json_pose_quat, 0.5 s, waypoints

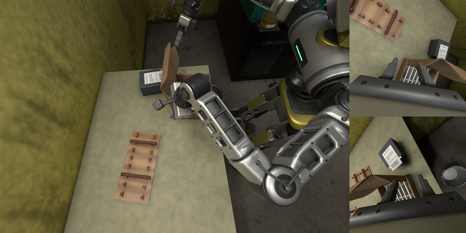R 549 -203 213, 37 25 -89, -15 -93 -32, 52. L 540 182 214, 38 -23 -89, 20 -92 33, 51. Base. Camera 463 485 723, 11 -47 -88, -99 -10 -7
{"right": {"position": [0.549, -0.203, 0.213], "rotation": [0.148, -0.968, 0.107, -0.175], "gripper": 0.052}, "left": {"position": [0.540, 0.182, 0.214], "rotation": [0.145, 0.964, 0.133, 0.179], "gripper": 0.051}, "base": [0.000, 0.000, 0.000]}

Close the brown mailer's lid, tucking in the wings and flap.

{"right": {"position": [0.576, -0.151, 0.223], "rotation": [0.164, -0.958, 0.227, -0.065], "gripper": 0.059}, "left": {"position": [0.569, 0.130, 0.222], "rotation": [0.164, 0.951, 0.252, 0.068], "gripper": 0.058}}
